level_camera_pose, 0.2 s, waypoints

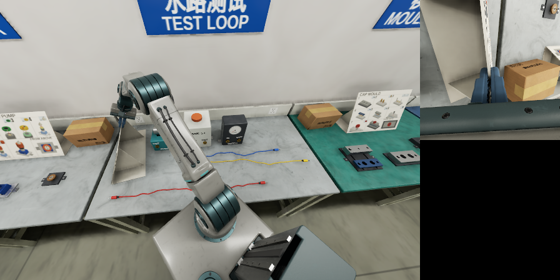R -497 548 571, -49 86 -14, -83 -51 -24, 3. Base. Head -42 50. Camera 805, 0 77 64, 100 0 0
R376637393451586486417449476003 B500500500 E500500

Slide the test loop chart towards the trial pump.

R376637393451586486417449476036 E501500
